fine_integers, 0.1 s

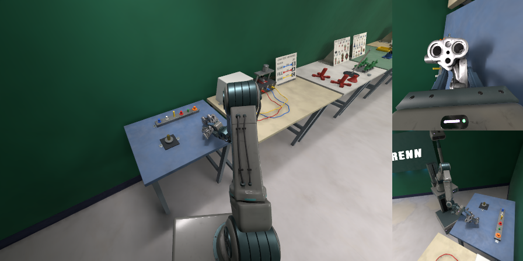R 683 -6 875, 80 38 -46, -25 -48 -84, 47. Camera 6 144 1526, 71 -5 -70, -7 -100 0
68285,-631,87481,-20041,8427,-8760,4671

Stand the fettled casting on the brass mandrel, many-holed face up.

67604,1447,89997,-20953,6712,-8573,3675
